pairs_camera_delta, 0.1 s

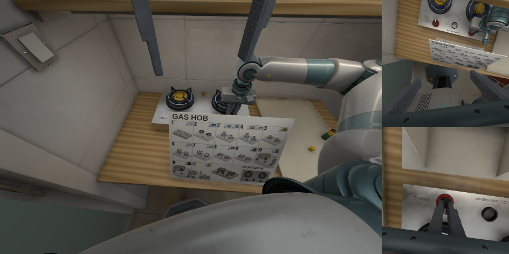R 189 -41 628, 0 60 80, -99 -9 6, 11. L 20 -104 189, 1 60 80, 96 -22 16, 128. Base. Camera 585, 0 -60 -80

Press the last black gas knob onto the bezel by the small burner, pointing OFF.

R: position x=+1 y=+7 z=+10 rotation rx=+0.1 ry=+0.0 rz=+0.0 grip=-11 | L: position x=+0 y=+0 z=+0 | base forward=+0 left=+0 turn_left=+0.0
